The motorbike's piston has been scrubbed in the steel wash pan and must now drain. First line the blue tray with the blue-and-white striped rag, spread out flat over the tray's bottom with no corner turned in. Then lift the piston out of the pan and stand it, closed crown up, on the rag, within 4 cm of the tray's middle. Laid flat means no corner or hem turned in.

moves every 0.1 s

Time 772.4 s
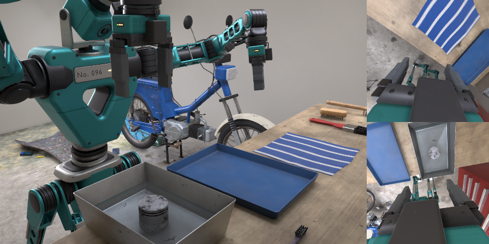C518 R484534404500600500434500425094e411490399 L562558513510598480474484405094e529534587

L496500488507502494500e507489489
L498498490506501494500e506490490
L499498492505500495500e505489490
L499498494505500495500e503488493
L499497495505500494500e502488494
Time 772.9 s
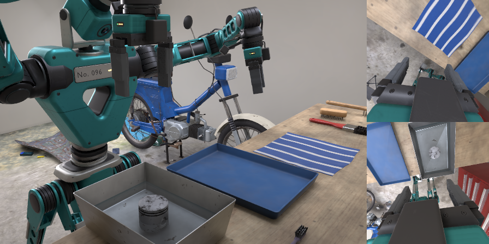C518 R484534405500600500434500425094e411490399 L561557509521597492472498404094e532528581

L500497496505500495500e502489494
L500497498504500495500e501491495
L500497499503500496500
L500497499503500497500e500493498
L501498500503499497500
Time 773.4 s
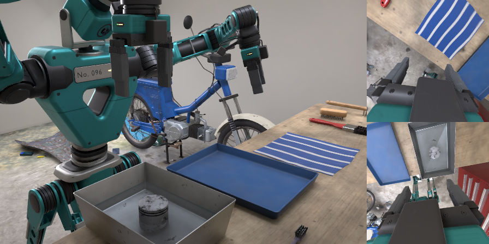C518 R484534405500600500434500425094e411490399 L561555508529596499472507404094e532523578

L501498500502499497500
L500499500
hold
hold
L509506493499501499500
L519512484498501499500e504495491
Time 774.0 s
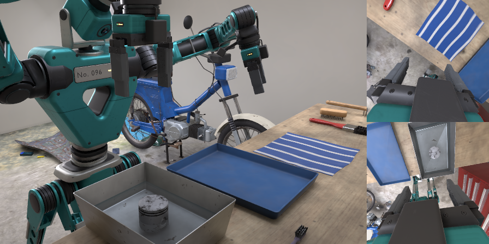C518 R484534405500600500434500425094e411490399 L562556507531595499473508404094e533522577

L528518476498501498500
L533522471497501497496
L536525469496501498500
L537525468496502498495
L537524468496502497500
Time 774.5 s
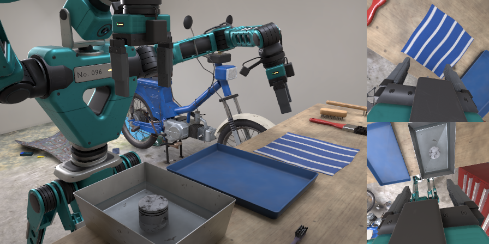C518 R484534405500600500434500425094e411490399 L580568491534594493471504404089e539521564

L535525470496501497500e509503471
L527528477496501498500
L517530485497501498500
L508530493
L502526498
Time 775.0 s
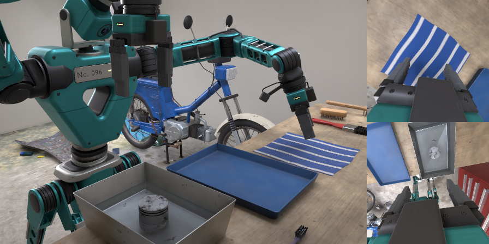C518 R484534405500600500434500425094e411490399 L593584481537592488470500405089e542526554

L500515500
hold
hold
hold
L500508500
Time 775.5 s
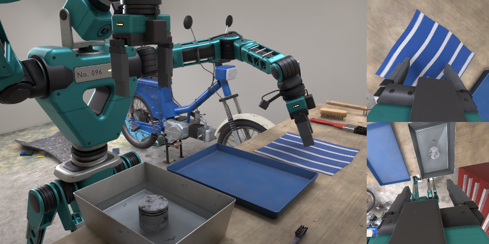C518 R484534405500600500434500425094e411490399 L593588480537592488469500405089e543527554

L500515500
L500516500
L500512499
L500510500
L500509500e500498498
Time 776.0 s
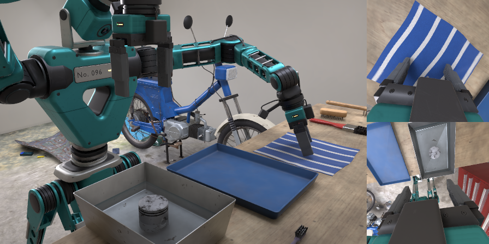C518 R484534405500600500434500425094e411490399 L593595480537592488469500405089e543530553

L500506500e500497498
L500504500500500500497e500501500
L500504501500500501508
hold
hold
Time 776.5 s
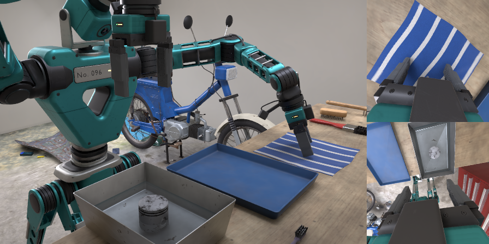C518 R484534405500600500434500425094e411491399 L593595480537592488469500405089e543529553

hold
L500504501500500500490
hold
hold
L500503501500500501506
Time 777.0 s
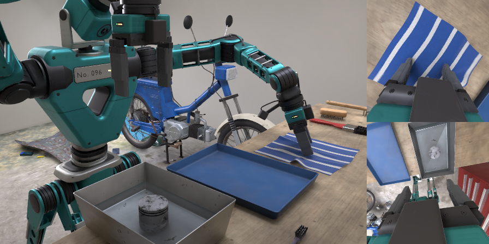C518 R484534405500600500434500425094e411490399 L593595480538592488469500405078e543529553

L501502500
L507502497500496501500
L515502495500492500500
L521502492500489500500
L525502490500487500500
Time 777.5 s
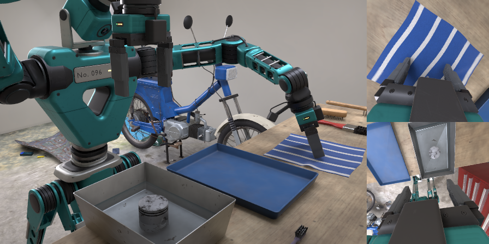C518 R484534405500600500434500425094e411490399 L600595478539592493482500402087e544530547

L526502489500486500500
L526502489500486500500
L526502490500487500500
L525502490500487500500
L522502491500488500500
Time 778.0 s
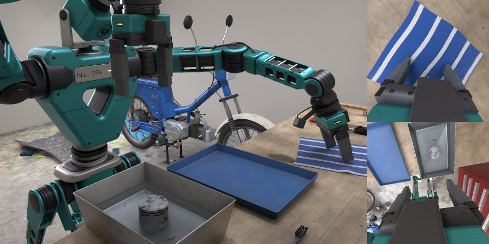C518 R484534405500600500434500425094e411490399 L614595472539592503507500400087e543534526

L517502493500491500500
L509502496500495499500
hold
L501502500500500500500
hold
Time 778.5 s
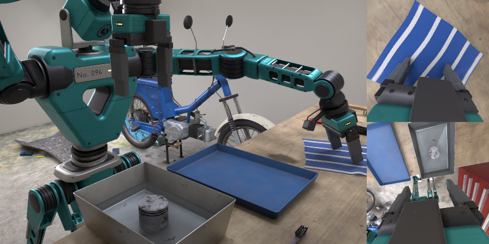C518 R484534405500600500434500425094e411490399 L617595471539592505513500401087e541537516

hold
L499490499
L495479497500499501490
L484482492498494505485
L473493487497489510469
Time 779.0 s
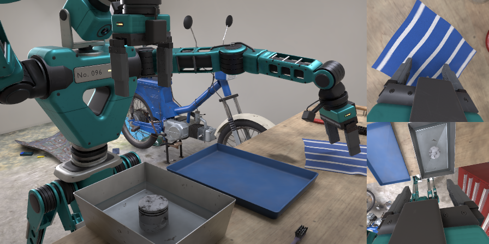C518 R484534405500600500434500425094e411491399 L612589468533594506520499402074e541534516

L468499483496488512500e496494487
L466501482496488513472
L465500483496487513500
L467501483496488512482
L474501486497490510500
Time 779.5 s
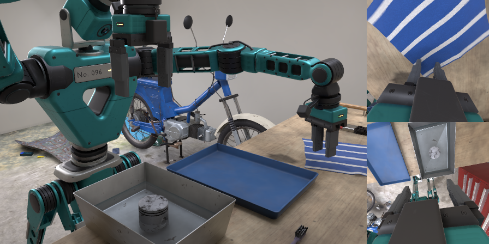C518 R484534405500600500434500425094e411490399 L594589458510599503542499409034e539532511

L481500490498493507500
L490500494
L497500499500499501500
hold
hold
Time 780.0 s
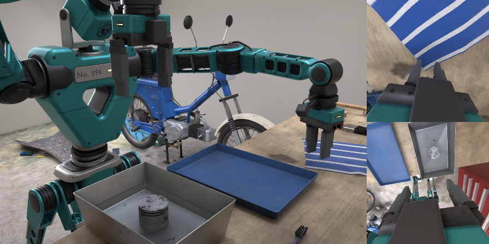C518 R484534405500600500434500425094e411490399 L590589456505600503547500412034e538533510

L499507500499500502500
L498514501498501503500
L499514501
L500510501500500501500
L500509500
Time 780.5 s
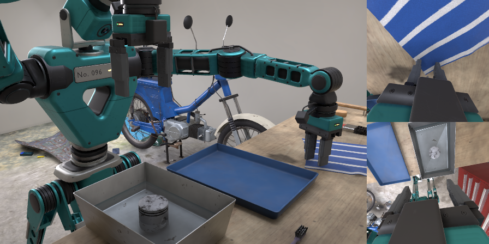C518 R484534405500600500434500425094e411490399 L589595457501600501546500411034e539536510

L500509500
L500505500
hold
L500502500500500500490
L500502500500500500490
L500502500500500500490
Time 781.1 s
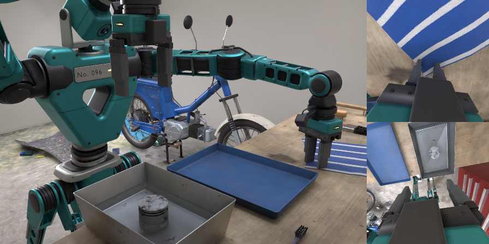C518 R484534405500600500434500425094e411490399 L590596457502600501546500411027e539537510

L500502500500500500490
L500502500500500500490
L500502500500500500491
L500502500500500500493
hold
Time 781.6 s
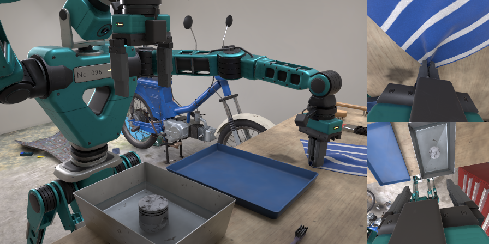C518 R484534405500600500434500425094e411490399 L590596457502600500546499411007e539537510

hold
hold
hold
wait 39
L500499499
L499494497
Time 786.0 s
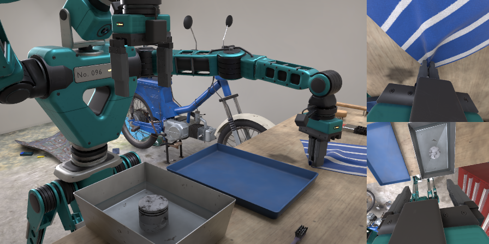C518 R484534405500600500434500425094e411490399 L589596456502600500546500411007e539537510

L499492496
L499494498
L500498500
hold
hold
hold
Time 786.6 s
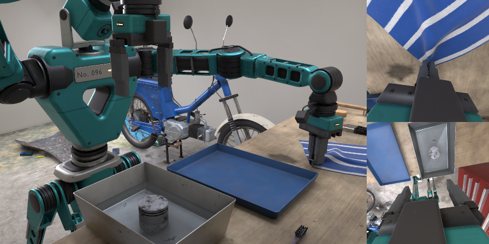C518 R484534405500600500434500425094e411490399 L589594456502600500546500411007e538536509

R501511495 L499499495500496499500
R502523490500500500495 L498497490499493498500
R503536484 L496491484497491497500
R504543481500500500493 L495485480496490497500
R504546480e503518488 L494482476496489496500
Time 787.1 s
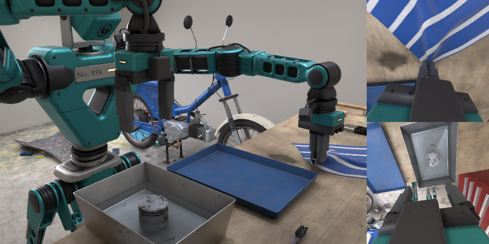C518 R485551397500600500434500425086e412497394 L587589448506600497559493420007e537534507

R504546480e504517490 L492483473495488496500
R504543481e504518491 L488488472495490497500
R504537481e505517492 L484495473496493498500e493494489
R504529482 L479498475498497500500
R503521485 L474499479500501502500
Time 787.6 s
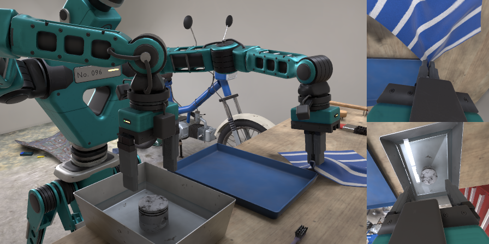C518 R487571387500600500434500425086e414506389 L579584433511599492569486429007e533530500

R501511491 L468501483503505504500
L463501486506509506500
R500500500 L461500491507511506500
L460500494505512505500
L459500497503513503500
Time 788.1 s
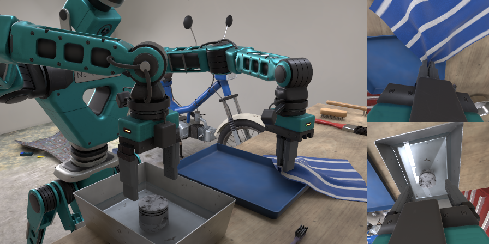C518 R488573385500600500434500425086e415508388 L558585427501600500555499416007e530530495

L457500500501513501500e508489514
L456501502500513501500
L457502504500513501500
L458505505500512501500
L460507506500512501500
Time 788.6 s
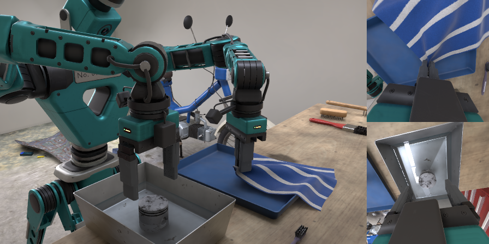C518 R488573385500600500434500425086e415508388 L534586429500600500532500405007e533527502

L465508507500510500500
L473507507500507500500
L486504504500504501500
L496502501
hold
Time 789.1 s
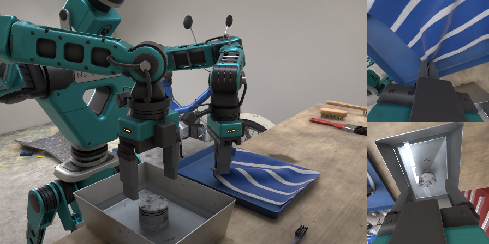C518 R488573385500600500434500425086e415508388 L524589431500600500523500403007e534527504

hold
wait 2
L499500501500501500500
L492504504500504500500e501497503
L484507507500507500500
R500500500 L480509509500508500500
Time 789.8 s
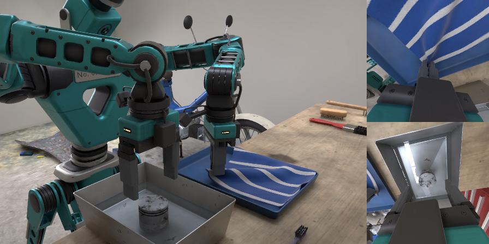C518 R488573385500600500434500425086e415508388 L520590433500600500518500402007e535527504

L478509510500508500500
L480508509500507500495
L484506507500505500500
L487505506500503500500
L489503505
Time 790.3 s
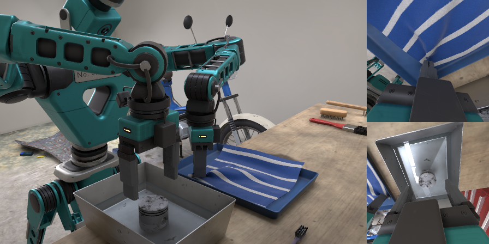C518 R488573385500600500434500425086e415508388 L511594437500600500506500400002e536528505

L490503505
L491504505
L494504503
hold
hold
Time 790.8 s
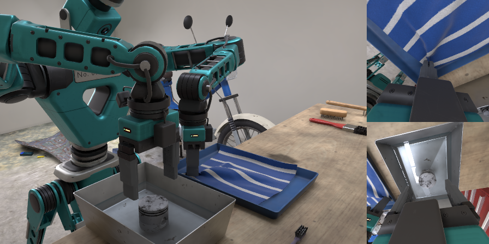C518 R488573385500600500434500425086e415508388 L507594439500600499506499400002e536528506

hold
L500504501501500500532
hold
hold
hold
hold
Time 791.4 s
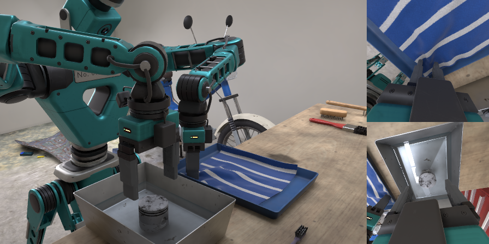C518 R488573385500600500434500425086e415508388 L507595439500600500506500400031e536528505

hold
R500504500 L500494500
R500512500 L500484500
R500518500 L502471501e499483505
R500519500 L504460503e499478508
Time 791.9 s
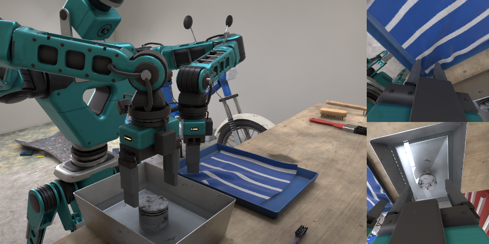C518 R488578385500600500434500425086e415510388 L507588439500600500506500400034e535524506

R500520500 L511460510e503481517
R501520500 L522469519e508487527
R501520501 L531479527e511493534
R500518501 L534486530e511497537
R499513500500500500460 L535489531e510500539
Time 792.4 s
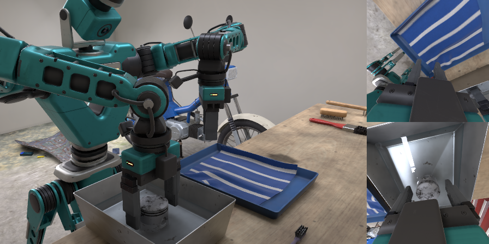C518 R488588386500600500434500425086e417514386 L520573450500600500506500400034e539518521

R500505499500500500460 L535490532e508502537
R501501500500500500460 L535490531500500500500e505500536
R500500501500500500460 L535490531
R500500500500500500460 L535490531
R500500499499500500460 L535490532
